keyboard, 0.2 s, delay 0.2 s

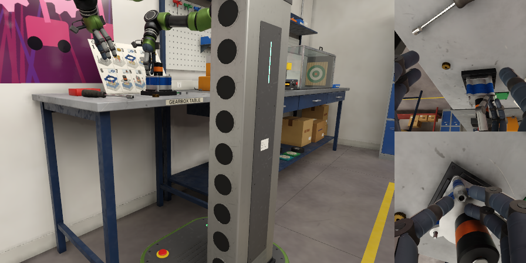R -227 -42 1187, -7 99 11, 10 -10 99, 14, tips 0 -16 145, 12 18 147, -12 11 145. L -344 -95 984, 32 93 20, -53 0 85, 96, tips 0 57 145, 12 -56 147, -12 -56 147. Base. Camera 918, 0 20 98, 100 -1 0

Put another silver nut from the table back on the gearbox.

R> a1 r7 z4
